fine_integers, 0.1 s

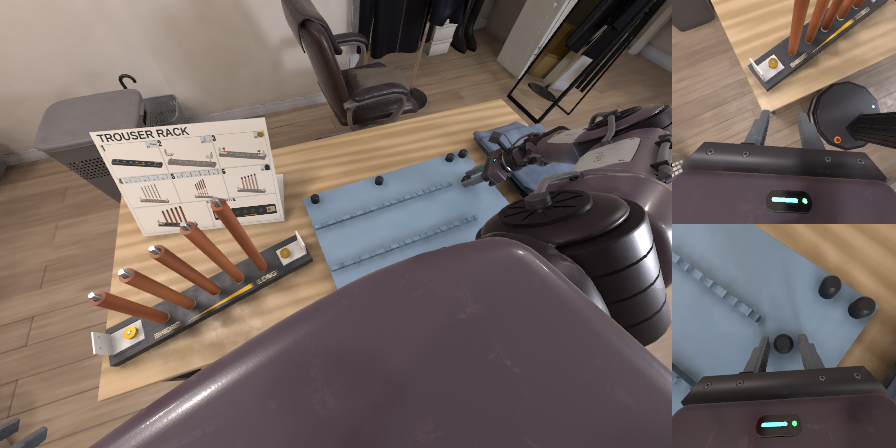R 336 -710 26, 44 24 -86, 48 -88 0, 41. L 301 413 191, 35 -35 -87, -71 -71 0, 41. Base. Head -33 60. Camera 108 -37 693, 42 -27 -87, -54 -84 0
33628,-71042,2648,-28258,-7186,-7613,4125,30060,41321,19135,26390,-10905,7021,4088,0,0,0,-5752,10477

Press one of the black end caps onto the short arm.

33621,-71074,2692,-28279,-7145,-7612,125,30056,41315,19140,26389,-10901,7017,4088,3,0,-1,-5742,10477
